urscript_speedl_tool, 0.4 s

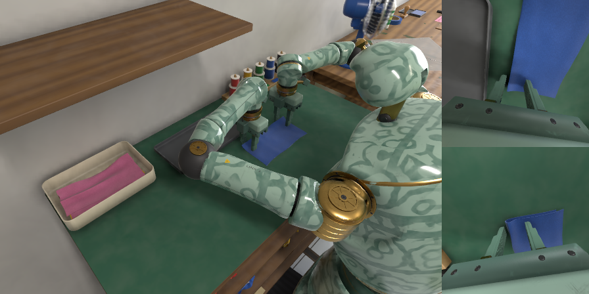R 225 664 838, 3 100 -2, 69 -4 -72, 41. L 91 663 708, 2 100 -1, 69 -2 -73, 38. Base. Camera 1480, 0 69 72, 100 0 0

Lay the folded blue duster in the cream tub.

speedl(in_tool([0.000, 0.000, 0.010, 0.00, 0.00, 0.00]), a=5) # right
rq_move(161) # right
speedl(in_tool([0.000, 0.001, 0.010, 0.00, 0.00, 0.00]), a=5) # left
rq_move(167) # left
set_base([0.000, 0.000, 0.000])
